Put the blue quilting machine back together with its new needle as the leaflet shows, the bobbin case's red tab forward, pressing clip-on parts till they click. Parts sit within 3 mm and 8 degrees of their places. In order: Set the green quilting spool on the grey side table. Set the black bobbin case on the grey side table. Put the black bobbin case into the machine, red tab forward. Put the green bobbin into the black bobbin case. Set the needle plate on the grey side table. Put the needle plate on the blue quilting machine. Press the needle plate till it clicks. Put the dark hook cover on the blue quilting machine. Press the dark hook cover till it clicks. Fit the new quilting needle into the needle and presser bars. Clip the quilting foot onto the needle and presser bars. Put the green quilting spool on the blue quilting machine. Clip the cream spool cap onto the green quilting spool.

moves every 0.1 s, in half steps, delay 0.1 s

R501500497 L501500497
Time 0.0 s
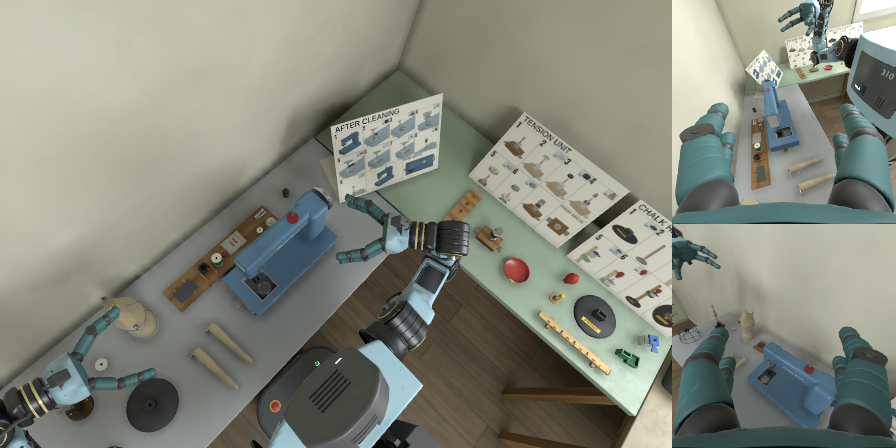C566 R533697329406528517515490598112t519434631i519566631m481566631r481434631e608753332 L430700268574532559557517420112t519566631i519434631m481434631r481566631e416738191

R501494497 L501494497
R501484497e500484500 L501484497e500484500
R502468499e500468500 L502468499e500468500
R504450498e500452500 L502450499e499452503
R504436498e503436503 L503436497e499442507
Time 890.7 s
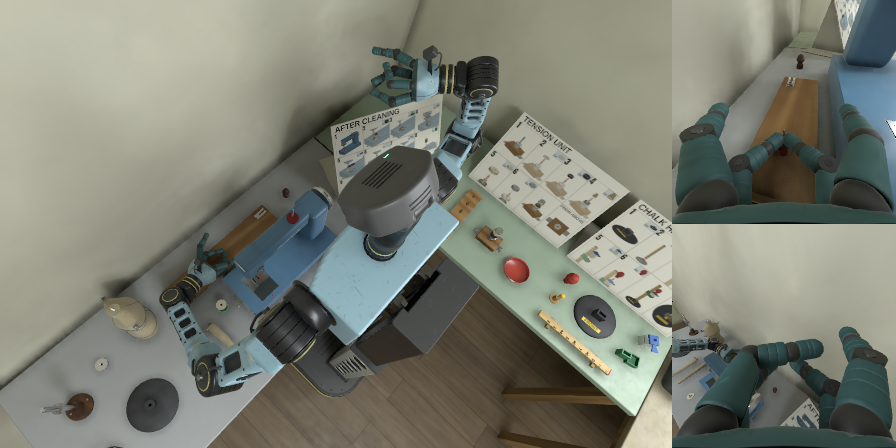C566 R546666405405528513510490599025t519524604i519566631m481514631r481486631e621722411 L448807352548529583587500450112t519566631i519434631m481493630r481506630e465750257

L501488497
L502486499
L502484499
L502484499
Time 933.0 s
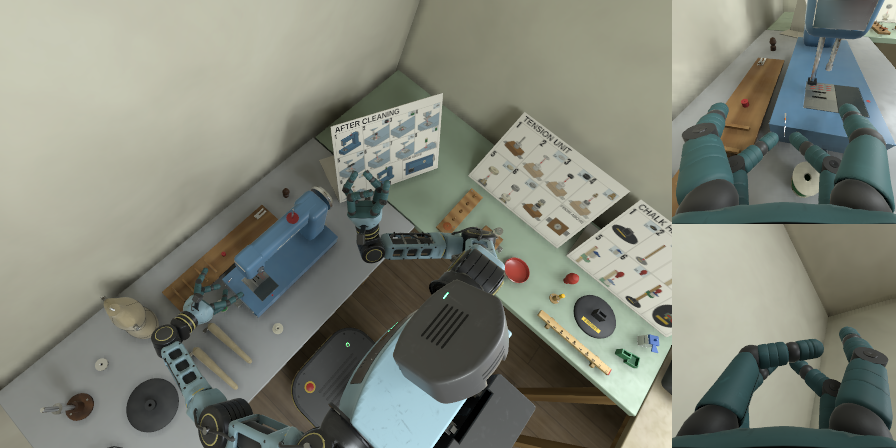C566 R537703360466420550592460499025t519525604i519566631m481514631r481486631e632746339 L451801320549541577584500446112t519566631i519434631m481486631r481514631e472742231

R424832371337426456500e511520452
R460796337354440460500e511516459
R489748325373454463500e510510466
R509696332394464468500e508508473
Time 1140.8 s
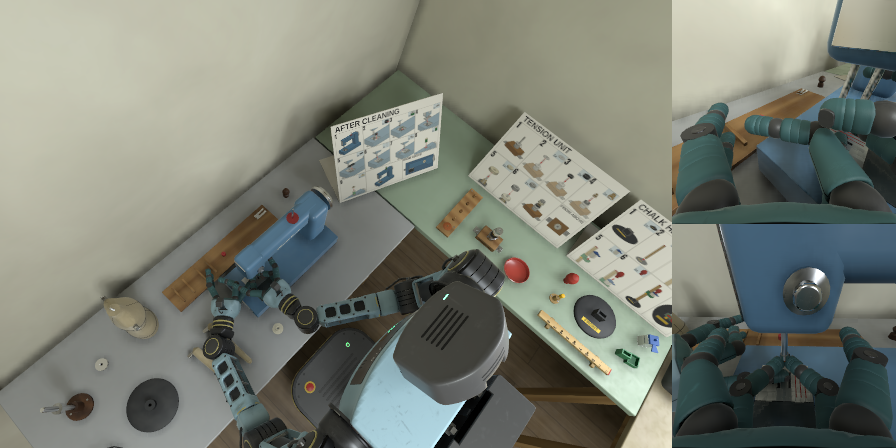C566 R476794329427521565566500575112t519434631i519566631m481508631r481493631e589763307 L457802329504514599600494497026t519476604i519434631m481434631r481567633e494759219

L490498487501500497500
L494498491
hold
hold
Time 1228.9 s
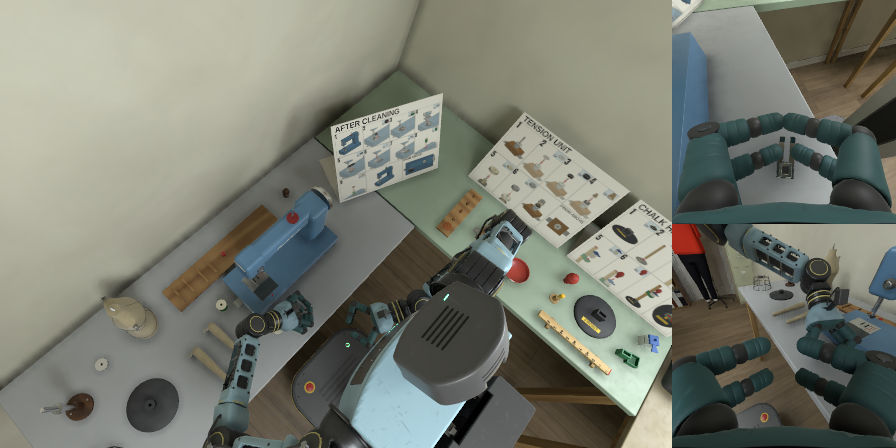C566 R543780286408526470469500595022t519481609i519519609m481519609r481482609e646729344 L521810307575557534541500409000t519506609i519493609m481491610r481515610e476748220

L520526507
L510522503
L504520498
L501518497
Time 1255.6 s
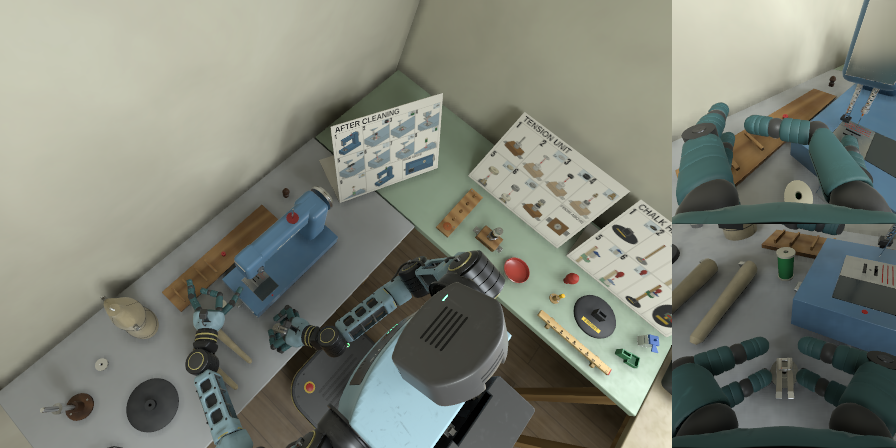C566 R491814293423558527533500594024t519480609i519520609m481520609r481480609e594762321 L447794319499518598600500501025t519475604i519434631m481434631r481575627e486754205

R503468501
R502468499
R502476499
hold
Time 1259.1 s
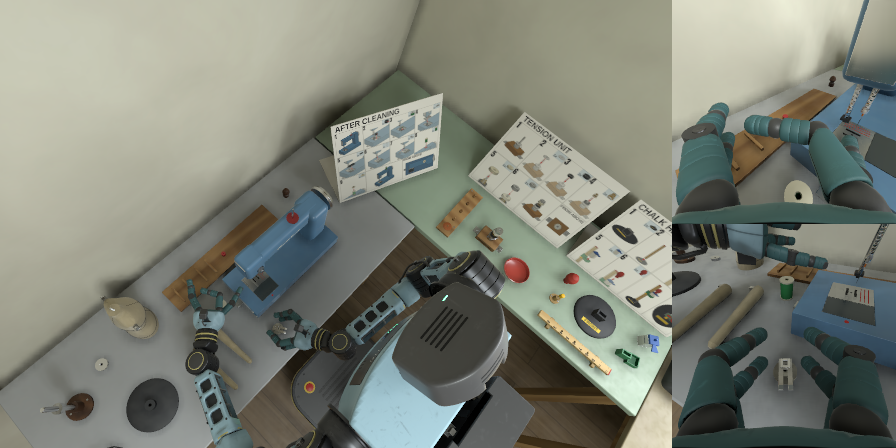C566 R495807292415544529532500595033t519476631i519525631m481525631r481476631e600762321 L447794319499518598600500501025t519475604i519434631m481434631r481575627e486754205

Rt500507499i500492498m500492498r500508498
Rt500501500i500497500m500498500r500502500
hold
hold
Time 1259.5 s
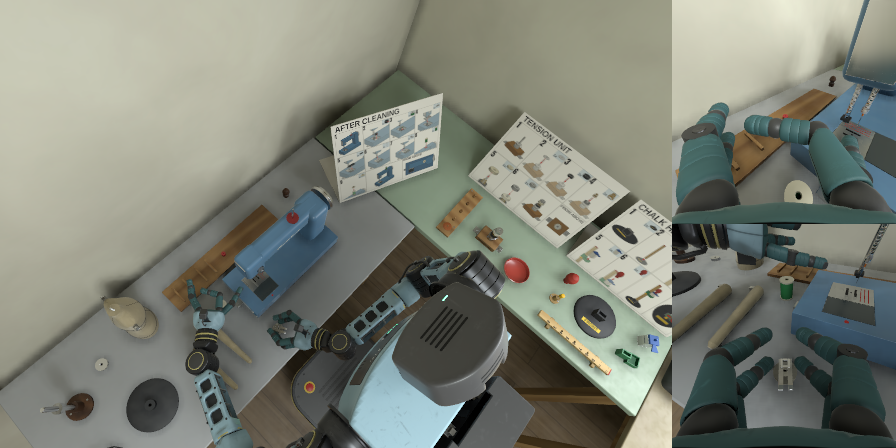C566 R495807292415544529532500595022t519481631i519519631m481519631r481481630e600762321 L447794319499518598600500501025t519475604i519434631m481434631r481575627e486754205

Ri500501500
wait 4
R501512502
R497522503500498500500
R497528503
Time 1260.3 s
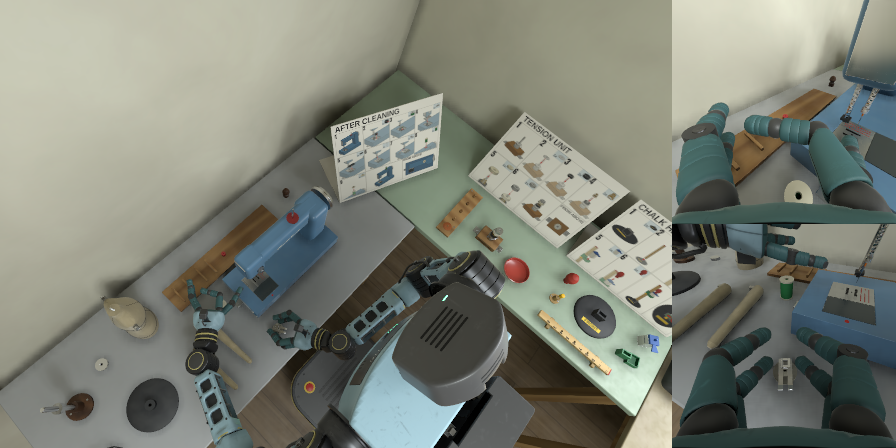C566 R494808292415544529532500595026t519479631i519521631m481521631r481479631e599762321 L447794319499518598600500501025t519475604i519434631m481434631r481575627e486754205

R499526503
R503518501e492500501
hold
hold
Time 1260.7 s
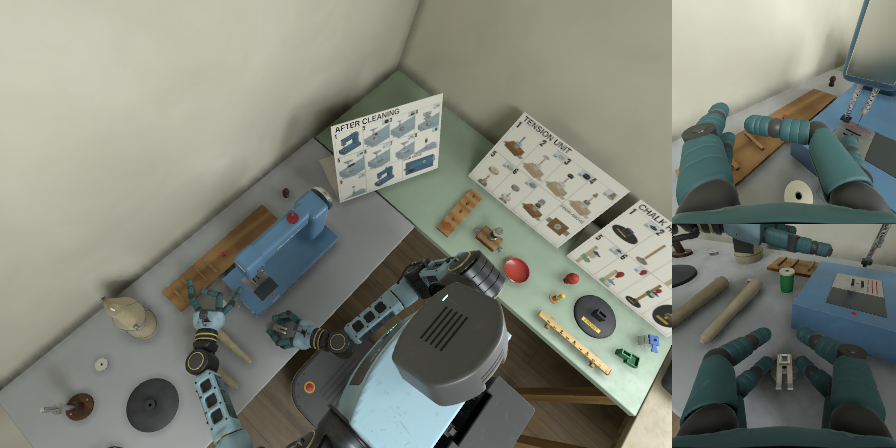C566 R494812292415544528531500595026t519479631i519521631m481521631r481479631e598762321 L447794319499518598600500501025t519475604i519434631m481434631r481575627e486754205

R502500499
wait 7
R500498500
R498498501
hold
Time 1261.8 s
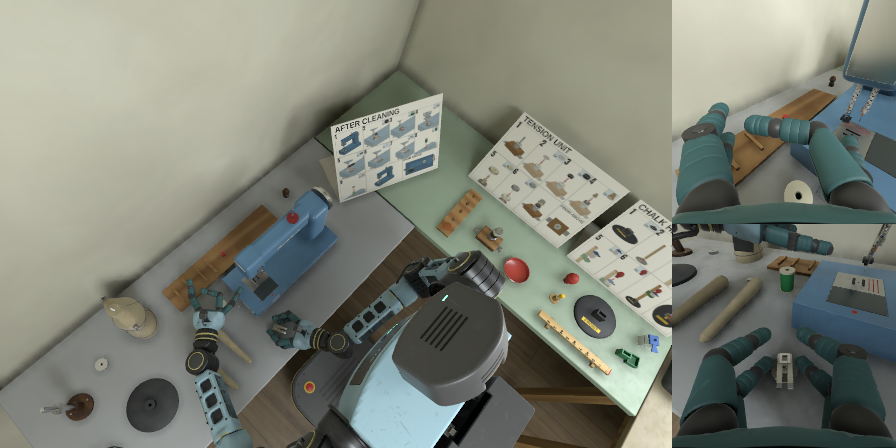C566 R494812292415544528531500595026t519479631i519521631m481521631r481479631e598762321 L447794319499518598600500501025t519475604i519434631m481434631r481575627e486754205

hold
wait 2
Rt500505500i500495500m500495500r500505500
hold
Rt500506500i500495500m500494500r500505500
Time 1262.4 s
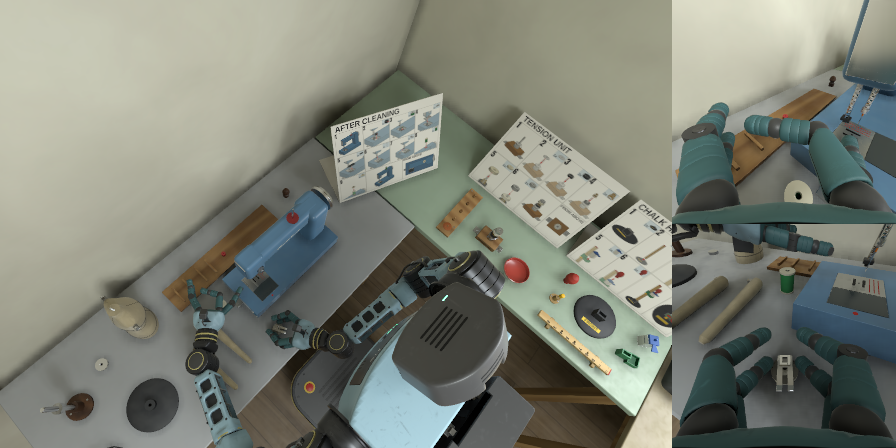C566 R493812292415544528531500595024t519480631i519520631m481520631r481480631e598762321 L447794319499518598600500501025t519475604i519434631m481434631r481575627e486754205

Rt500505500i500495500m500495500r500505500
Rt500504498i500495498m500494498r500506498
Rt500511494i500482492m500481491r500519491
Rt500517490i500473484m500470483r500529483
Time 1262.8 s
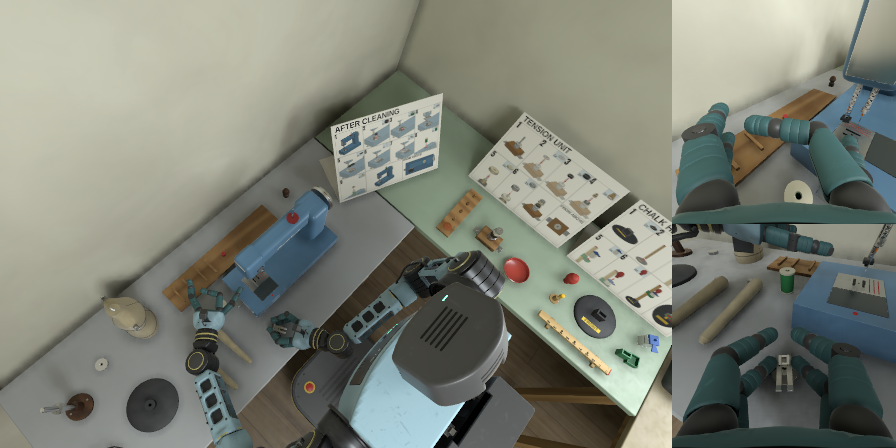C566 R493812292415544528531500595011t519487631i519514631m481516632r481484631e598762321 L447794319499518598600500501025t519475604i519434631m481434631r481575627e486754205

Rt500515492i500476486r500529483
Rt500509496i500485491m500473485r500526486
R504506500500500500500t500502499i500495497m500484492r500515493
Rt500496502i500504501m500493497r500506498
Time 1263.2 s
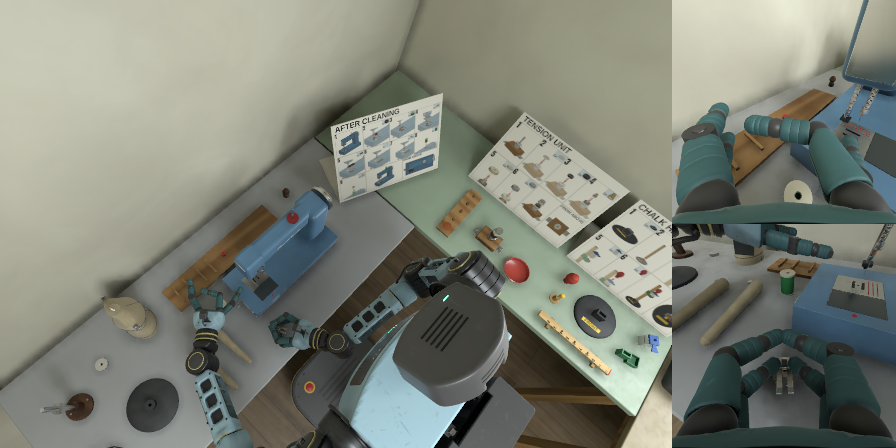C566 R493811292415544528531500595000t519493627i519504626m481512630r481488629e598762321 L447794319499518598600500501025t519475604i519434631m481434631r481575627e486754205

Rt500492503i500510503m500499499r500500501
Ri500509503
R503502501t500494502i500508503m500501500r500499500
R503500501t500494501i500508502m500503500r500496500
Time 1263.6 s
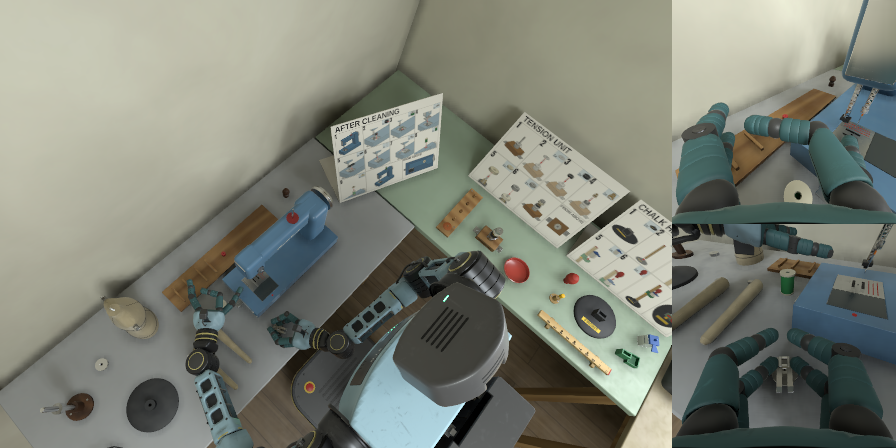C566 R493812292415544528531500595010t519486630i519512629m481515630r481486631e598762321 L447794319499518598600500501025t519475604i519434631m481434631r481575627e486754205

Rt500493501i500509502m500506501r500494500
Rt500494501m500506501r500494501
hold
Rt500499500i500501500
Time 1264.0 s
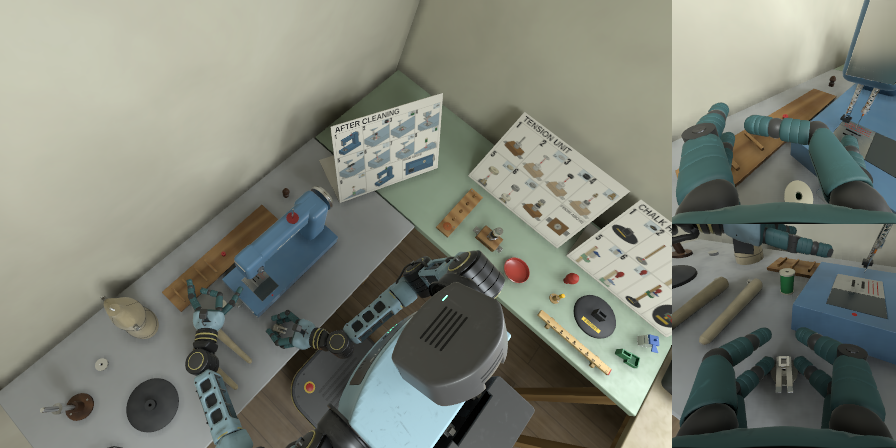C566 R493812293415544528531500595025t519479631i519520631m481520631r481480631e598762321 L447794319499518598600500501025t519475604i519434631m481434631r481575627e486754205

Rm500501500r500499500
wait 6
R502502499
R502504499
hold
hold
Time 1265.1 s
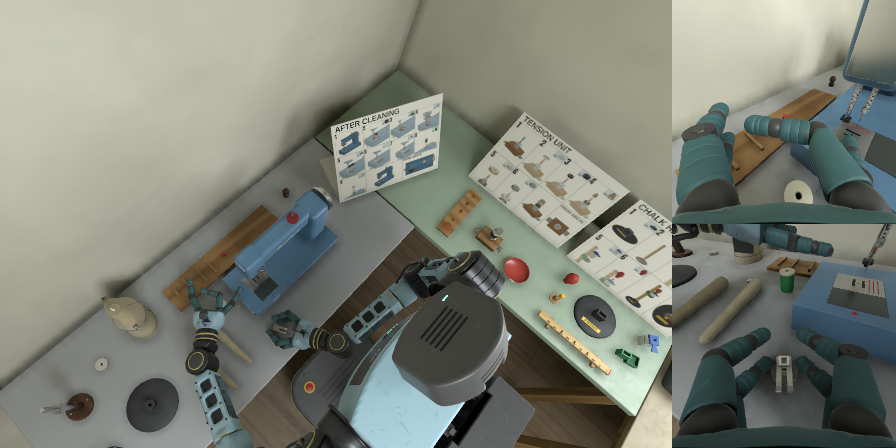C566 R493812292415544528531500595026t519479631i519521631m481521631r481479631e598762321 L447794319499518598600500501025t519475604i519434631m481434631r481575627e486754205

hold
R503500501
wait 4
R502500499
R502502499
hold
hold
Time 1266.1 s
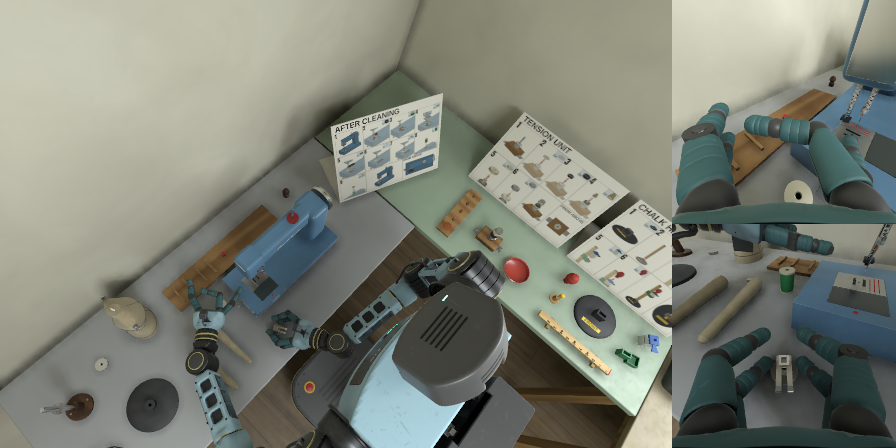C566 R493812293415544528531500595026t519479631i519521631m481521631r481479631e598762321 L447794319499518598600500501025t519475604i519434631m481434631r481575627e486754205

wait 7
R503502501
hold
hold
hold
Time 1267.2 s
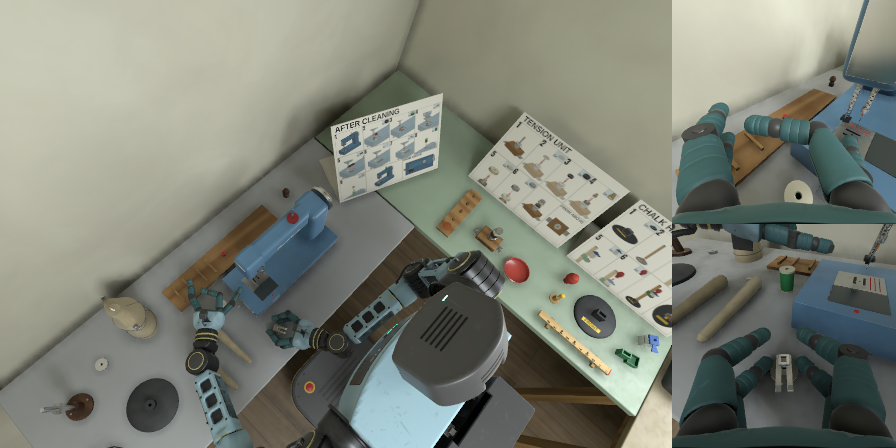C566 R493813293415544528531500595026t519479631i519521631m481521631r481479631e598762320 L447794319499518598600500501025t519475604i519434631m481434631r481575627e486754205

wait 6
R502500499
R502502499
hold
hold
hold
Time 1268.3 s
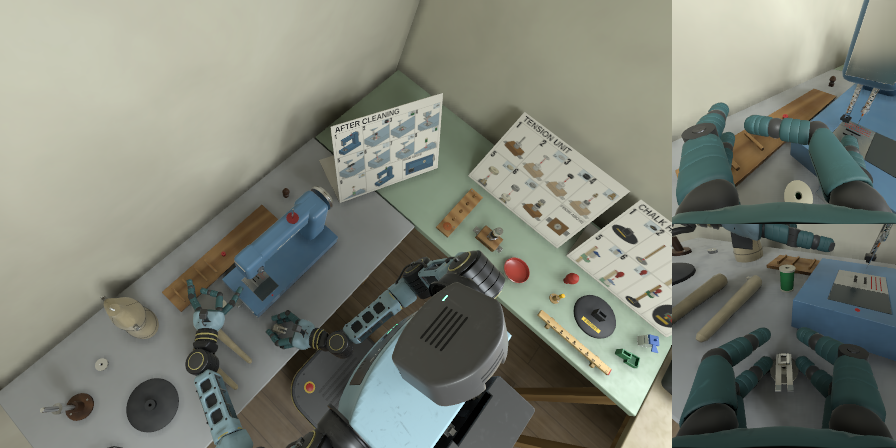C566 R493813293415544528531500595026t519479631i519521631m481521631r481479631e597762320 L447794319499518598600500501025t519475604i519434631m481434631r481575627e486754205

hold
hold
hold
hold
hold
R502500499
R502502499
hold
hold
hold
hold
Rm500499500
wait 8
R503498501
R503494501
hold
Rm500499500
hold
